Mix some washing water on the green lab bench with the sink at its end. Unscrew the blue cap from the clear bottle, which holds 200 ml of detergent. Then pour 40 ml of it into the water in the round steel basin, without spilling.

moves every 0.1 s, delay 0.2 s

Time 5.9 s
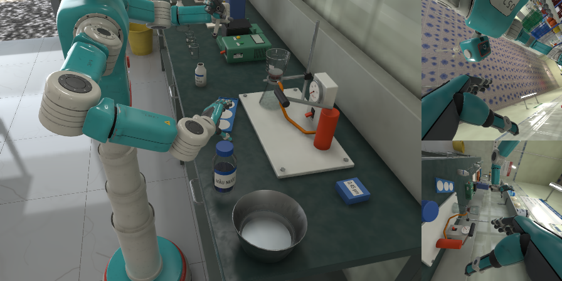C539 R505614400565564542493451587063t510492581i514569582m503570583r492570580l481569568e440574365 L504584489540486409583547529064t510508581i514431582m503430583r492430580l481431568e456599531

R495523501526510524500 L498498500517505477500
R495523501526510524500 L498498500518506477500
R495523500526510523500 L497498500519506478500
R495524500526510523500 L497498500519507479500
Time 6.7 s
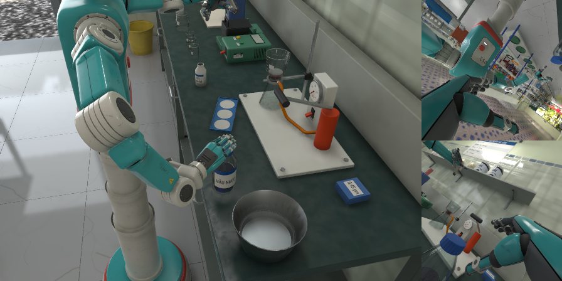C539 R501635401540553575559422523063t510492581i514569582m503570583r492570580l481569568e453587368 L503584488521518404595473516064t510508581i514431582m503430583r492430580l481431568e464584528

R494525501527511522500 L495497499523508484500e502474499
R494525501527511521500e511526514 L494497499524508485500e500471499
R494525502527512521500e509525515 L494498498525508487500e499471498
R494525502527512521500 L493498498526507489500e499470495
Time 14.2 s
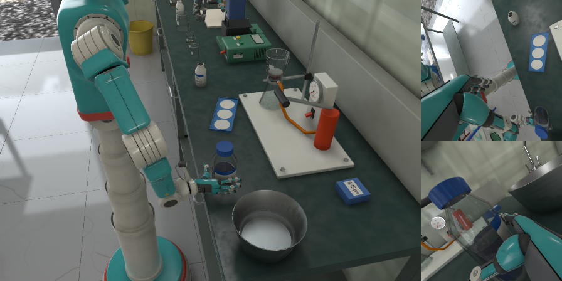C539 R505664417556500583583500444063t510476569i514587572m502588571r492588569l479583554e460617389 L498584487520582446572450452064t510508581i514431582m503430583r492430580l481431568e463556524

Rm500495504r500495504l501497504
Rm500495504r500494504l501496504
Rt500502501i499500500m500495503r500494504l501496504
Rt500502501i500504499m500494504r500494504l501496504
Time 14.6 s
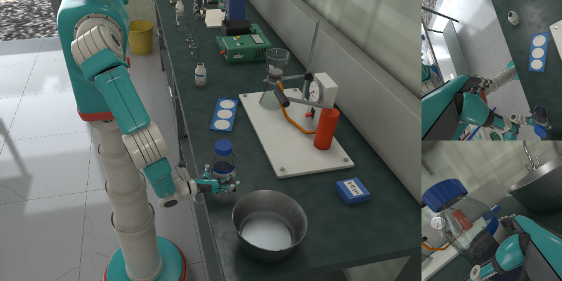C539 R505664417556500583583500444063t510479574i514567583m503583575r492583573l480580558e460617389 L498584487520582446572450452064t510508581i514431582m503430583r492430580l481431568e463556524

Rt500503502m500494503r500494503l501496504
Rt500504503m500495503r500494503l500496504
Rt500505503m500495503r500494503l500496503
Rt500505503m500495503l500492505
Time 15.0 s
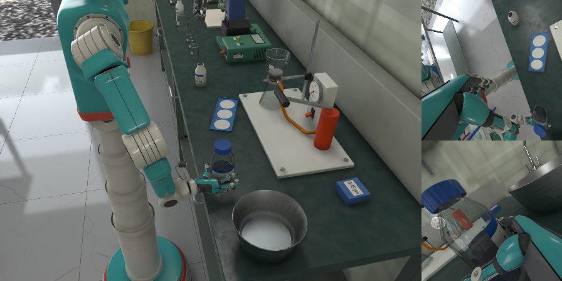C539 R505664417556500583583500444063t510482576i514569582m503576579r492575577l482575563e460617389 L498584487520582446572450452064t510508581i514431582m503430583r492430580l481431568e462556524

Rt500505502m500495502r500496502
Rt500504502m500494501r500496501l500496503
Rt500506503m500495500r500496500
Rm500495500r500495500
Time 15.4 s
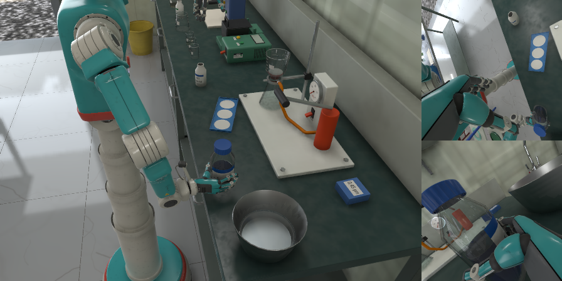C539 R505664417556500583583500444063t510488579i514570582m503570583r492570580l481567568e460617389 L498584487520582446572450452064t510508581i514431582m503430583r492430580l481431568e463556524

Rt500501500m500495500r500495500l500498501
Rm500495500r500495500l500496502
Rt500508502i500496501m500498500r500497500
Rt501525504i500488503m500496500r500499500
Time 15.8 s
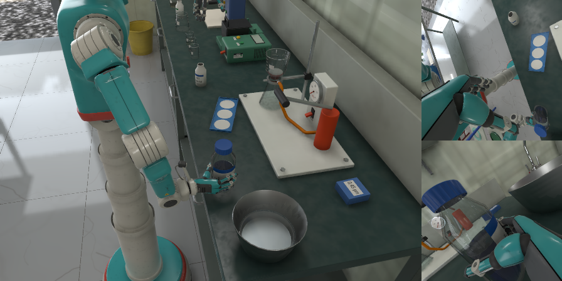C539 R505664417556500583583500444063t509490580i514570582m503564583r492564580l481565569e460617389 L498584487520582446572450452064t510508581i514431582m503430583r492430580l481431568e463556524

Rt502541500i499481503m500492500
Rt502542498i499481502m500488500r500494501
R499498500t501542497i499479501m500485499r500492501l500498501
R500495500i500478501l500497501
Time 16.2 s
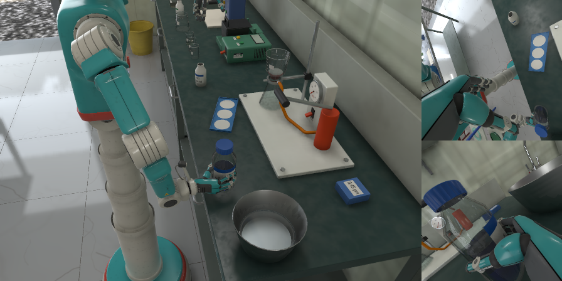C539 R504664417556500583583500444060t510495582i514566583m503565583r492565580l481564570e460617389 L498584487520582446572450452064t510508581i514431582m503430583r492430580l481431568e462556524

R500490501i500479501
R499479506498499499500i500480501l500499500 L497499501500501499500
R498469513495499498500 L497499501501502498500
R498462523492499496500e508476484 L497500501501503498500
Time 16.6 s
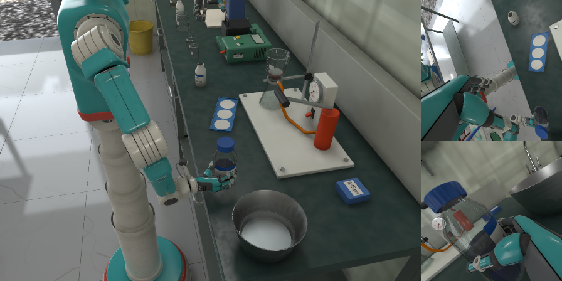C539 R505661417556501583583500444059t509495582i513564584m502564583r491563580l481562571e461615388 L499584487520582446572450452064t510508581i514431582m503430583r492430580l481431568e463556524

R498458533489498495500e509478489 L498500501501504498500
R499459539487498496500 L498500501501504498500
R499462542486498495500 L498500501501504497500
R498464542486498495500 L498500501501504497500
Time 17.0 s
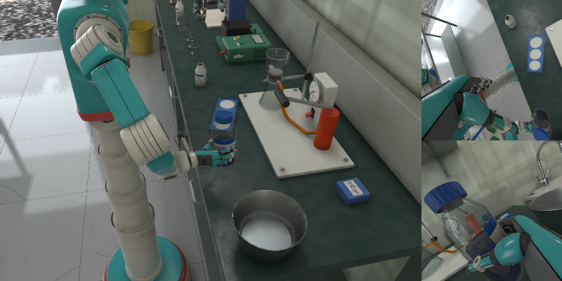C539 R505644430555511583583487446059t509495582i513564584m502564583r491563580l481562571e464604380 L498584487520582447568449447064t510508581i514431582m503430583r492430580l481431568e462555524

R498464543487498495500 L498499501501504497500
R498464543487497495500 L498499500501504497500
R498465543486497495500e521499520 L498500500500503498500
R498465543486498495500e525498526 L498500501500503498500
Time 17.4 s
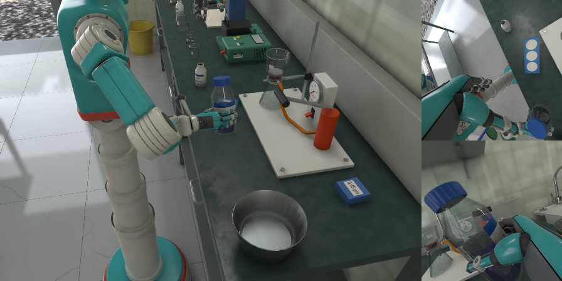C539 R505631445554522581584473452059t509495582i513564584m502564583r491563581l481562571e467603382 L498584487520582447563447443064t510508581i514431582m503430583r492430580l481431568e462555524

R498466542487498495500e524498530
R497472535489498496500t501540497r501493500l499499501e519497527 L498499501500501499500
R497479524492499497500e514496522
R498488512l501499501
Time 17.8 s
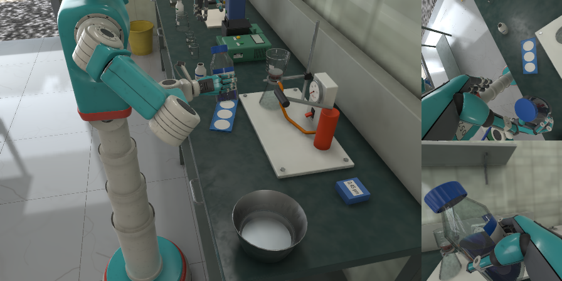C539 R506617463553534578583460461059t509495582i513564584m502564583r491563581l481562571e476603392 L498584487520582446560446441064t510508581i514431582m503430583r492430580l481431568e462555525

R499496504499500499500 L498500499
hold
hold
R498499499
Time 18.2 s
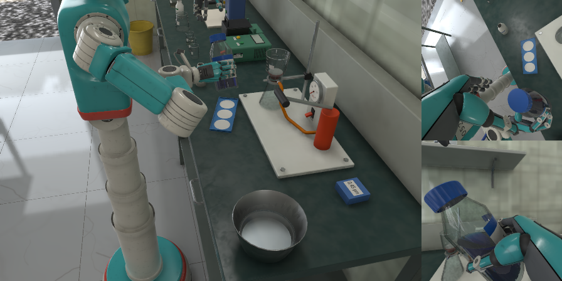C539 R505614468553537576582456464059t509495582i513564584m502563583r491563580l481562571e480602397 L498584487520582446559446441064t510508581i514431582m503430583r492430580l481431568e461555525

hold
Rt500540497i501481501m501486499l500498501 L499504498
L502511495501501501500
L504518492
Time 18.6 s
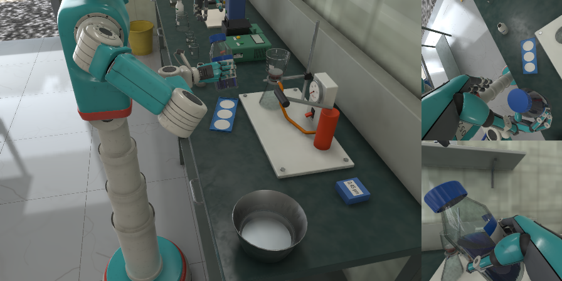C539 R505614468553537576582456464059t509495582i513564584m502563583r491563580l481562571e480602397 L498584487521582446559446441064t510508581i514431582m503430583r492430580l481431568e462555525

L505523489
L504522488500500501500
L503518490
L501513492
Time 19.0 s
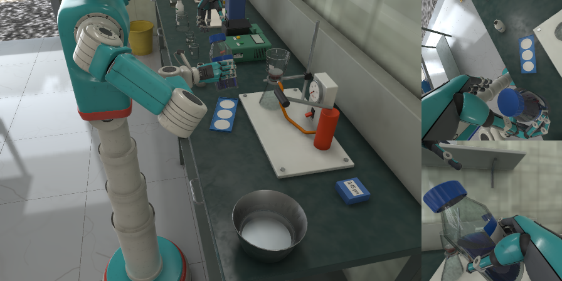C539 R505614468553537576582456464059t509495582i514564584m503563583r492563580l481562571e480602397 L501592483519582447560447440064t510508581i514431582m503430583r492430580l481431568e464558523

L500509494
Rl499498501 L499505497
hold
L498500500
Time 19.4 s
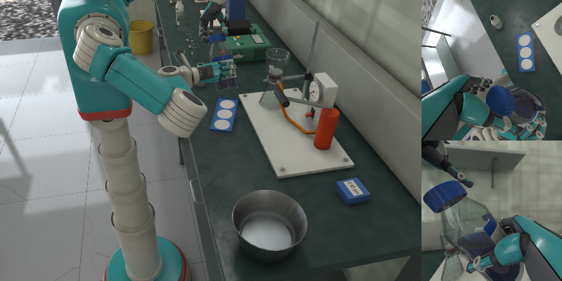C539 R505614468553537576582456464059t509495582i514564584m503563583r492563580l481562571e480602397 L502597480518583447560448439064t510508581i514431582m503430583r492430580l481431568e467561521

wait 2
Lt500495501i500505501m500505500r500505500l500504502
hold
Lt500494500i500506500m500505500r500505500
Lt500495500i500504500m500505500r500505500
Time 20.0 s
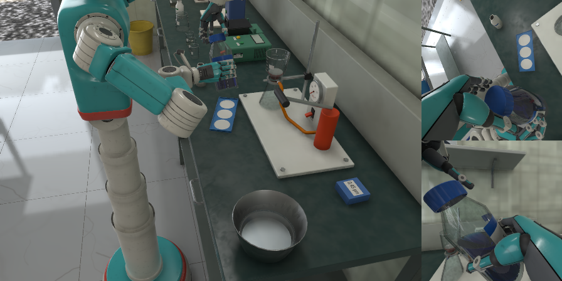C539 R505614468553537576582456464059t509495582i514564584m503563583r492563580l481562571e480602397 L502598480518583447560448440064t510507582i514432582m503431583r492431580l481432568e467561521

Lt500496500i500504500m500505500r500505500l500503501
Lt500495500i500505500m500505500r500505500l500512503
Rt500539498l500497501 Lt500495500m500505500r500505500
Li500504500m500505500r500505500l500509501
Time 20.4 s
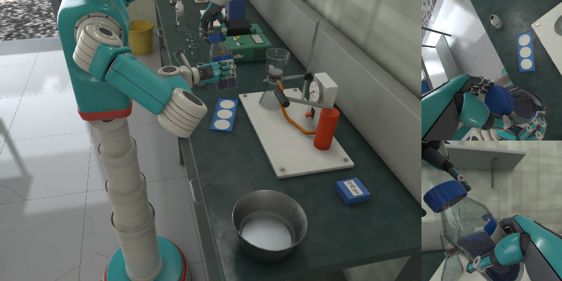C539 R505614468553537576582456464059t509495582i514564584m503563583r492563580l481562571e480602397 L502597480518583447560448440051t510499582i514439583m503439583r492439580l481437570e467561521

Lt499500500i500504500m500505500r500505500l501505500
Rm501487499l500499500 Lt500501500i500504500m500505500r500505500l500504500
Li500504500m500499500r500505500l500505500
Lt500492500i500502500m500501500l500498500
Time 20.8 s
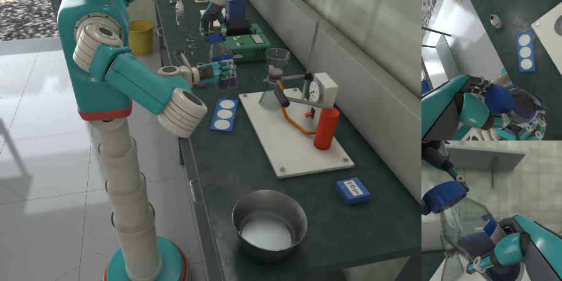C539 R505614468553537576582456464059t509494582i514563584m503563583r492563580l481561571e480602397 L502597480518583447560448440044t510497582i514443583m503443583r492444580l482448572e467561521

Lt501481498i500507499m500504499
Lt502472495i500513498m500508499
L498500500499497501500t502473494i500516497m500509498
L498499500498493504500t502472493i499518497m500511498r500504500l500502500
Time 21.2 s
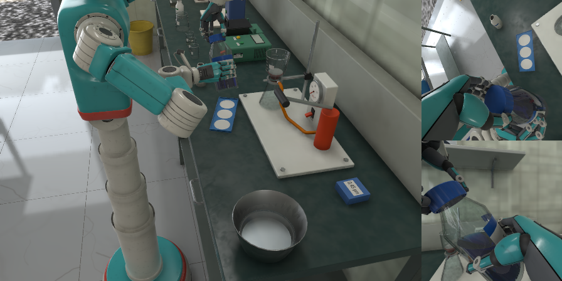C539 R505614468553537576582456464059t509494582i514563584m503563583r492563580l481561571e480602397 L502597480518583447560448440041t510495582i514444583m503444583r492448580l482448572e467561521

L498499500496485509500
Rt502539498i499482501 L498500500494475516500r500505499
L498500500492466522500t507473493
L499499500490460526500
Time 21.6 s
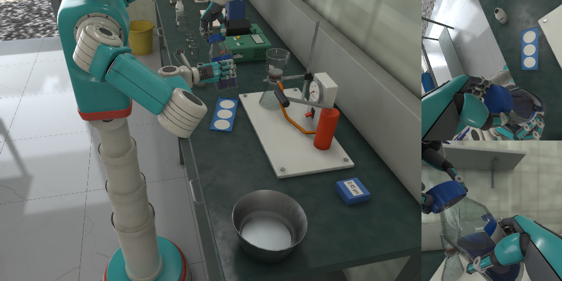C539 R505614468553537576582456464059t509494582i514563584m503563583r492563580l481561571e480602397 L502597480519582446573452452039t506494582i514446583m502444583r492448581l482449572e468562520

L498499501489456528500t509472493i499516497
L498499501489455529500
L498499501489455529500t502472493i499517497e493509513
L498499501489455529500t499472493m501509498
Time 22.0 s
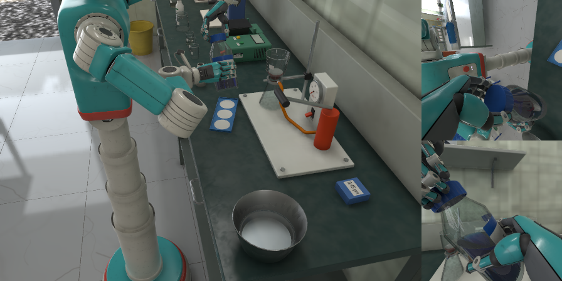C539 R505614467553537576582456464059t510494582i513563584m503563583r492563580l481561571e480602397 L502597480519582446598478501039t512494582i514445583m502445583r491450580l482450572e468566521

L498499500490455529500
L498500500490455529500
L498500500489455529500
L498499500489455529500t499472493i500518497
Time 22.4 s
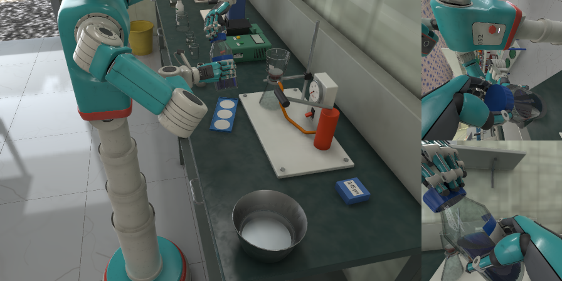C539 R505614468553537576582456464059t510494582i513563584m503563583r492563580l481561571e480602397 L502597480519582447569528567039t512494582i513445583m502445583r491451580l482450572e461571532

L498499500490455529500
Rt500538498m500487499r501493501 L498499500490455529500
L499499500489455529500
L499499499489454528500
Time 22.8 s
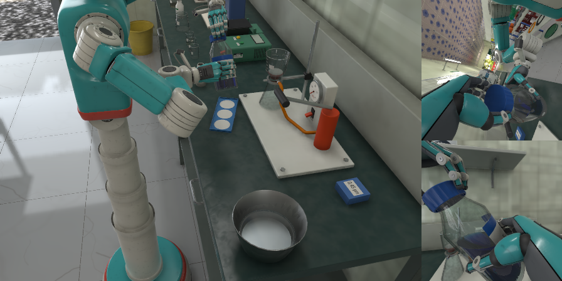C539 R505614468553537576582456464059t510494582i513563584m503563583r492563580l481561571e480602397 L502597481518583447507553584039t511494582i513445583m502445583r491450580l482450572e453572539

L499499498490455529500
Rt500538498i501483501r501495500 L499498498489455529500
L500498499489455529500e502452479
L500499501490454529500e504459475
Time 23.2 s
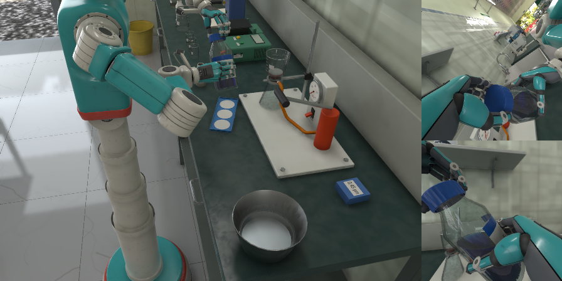C539 R505614468553537576582456464059t509494582i513563584m502563583r492562581l481561571e480602397 L501597480518582446435551556039t510494582i514445583m502445583r491450580l482450572e445564542

L500500502491454529500e507469476
L499500501490454529500e510479478
Rr500494500 L499499501489454529500e513489483
L498500501489454529500e517500488
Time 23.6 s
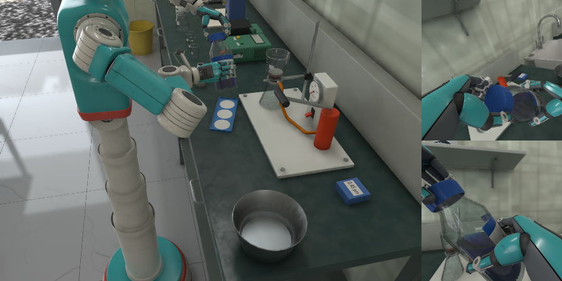C539 R505614468553537576582456464059t509494582i514563584m502563583r492563581l481561571e480602397 L502597481519582446402518494039t510494582i514445583m502445583r491450580l482450572e445547533

L498500500489455530500e520506490
L497500500489455530500
L497499500490460526500
L497499499493469520500
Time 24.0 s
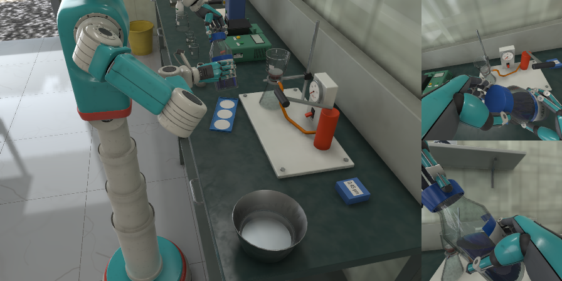C539 R505614468553537576582456464059t509494582i514563584m503563583r492563581l481561571e480602398 L502597481519582446429474435039t510494582i514445583m502445583r491450580l482450572e451545527

L497499500495480513500
L498497502498491506500
L498497503
Rt502538499i499483501r500493501l499499501
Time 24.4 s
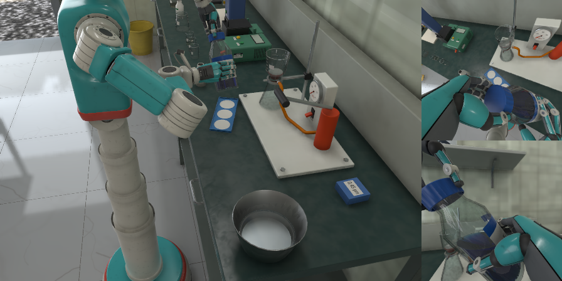C539 R505614467553537576582456464059t509494582i514563584m503563583r492563581l481561571e480602397 L501597481519582447476451416039t510494582i514445583m502445583r491450580l482450572e456545522

hold
hold
Rr501495500l500498501
Rl500497501
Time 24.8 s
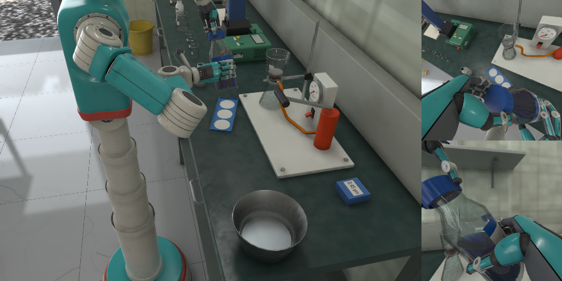C539 R505614468553537576582456464059t509494582i514563584m502563583r492563581l480561571e480602397 L501596481519583447479450416039t510494582i514445583m502445583r491450580l482450572e456545522

hold
L499499499
Rr500494500l501499500
hold
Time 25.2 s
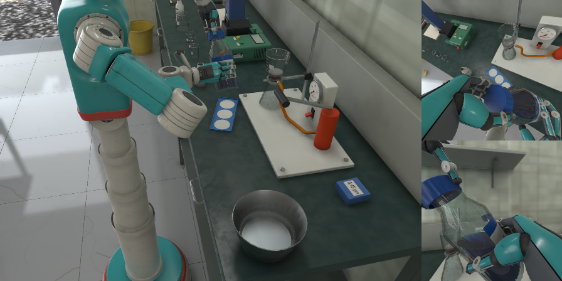C539 R505614468553537576582456464059t510494582i513563584m502563583r492562581l480560572e480602397 L501596481519583447479451416039t510494582i514445583m502445583r491450580l482450572e456544522

hold
L497497502
L497494504
L496490506
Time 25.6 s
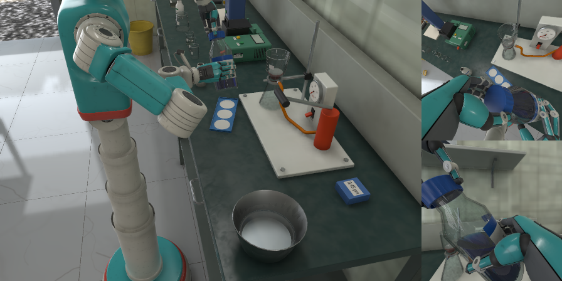C539 R505614468553537576582456464059t510494582i513563584m502563583r491562581l481561571e480602397 L502596481519583447479451416039t510494582i514445583m502445583r491450580l482450572e456544522

R499499498 L495488508
R500499489 L493487514502499501500
R501500476 L491489518505499502500
R501501460 L490506518507499503500
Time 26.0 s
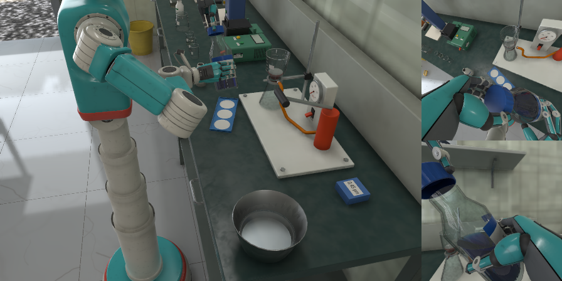C539 R505614467553537576582456464059t510494582i513563584m502563583r491562581l481560571e479601395 L500592484519583447479451416039t510494582i514445583m502445583r491450580l482450572e452544525

R502501448 L491524516507498503500
R503501443499502500500t500538499l499500500 L492535514508498504500
R504501443497505500500 L493538512508498504500
R503501445496509500500 L493539511508498503500e516519502
